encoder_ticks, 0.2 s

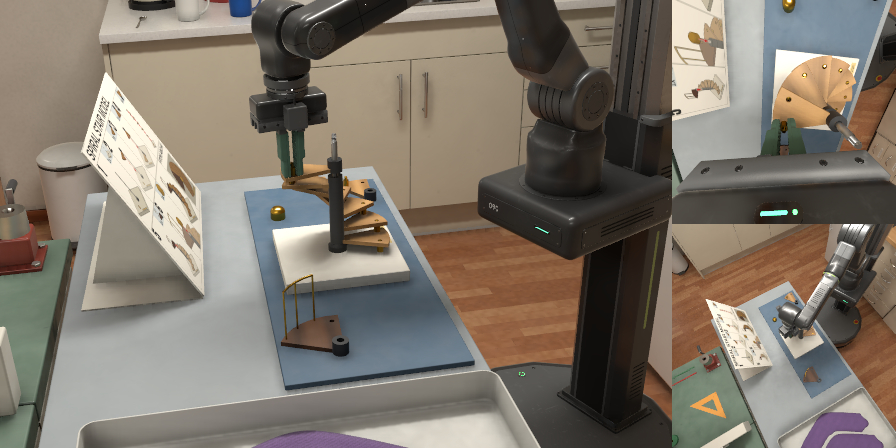R joints -2 41 64 0 75 -75, 642 -45 1052, 0 0 -100, -97 23 0, 10. Torso joints 484. Base. Camera 1287 1057 1572, -49 -75 -44, -83 56 -3
2026,2517,2779,2049,2897,1197,10,484,0,0,2048

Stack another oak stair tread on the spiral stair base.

2026,2523,2787,2049,2883,1197,0,484,0,0,2048
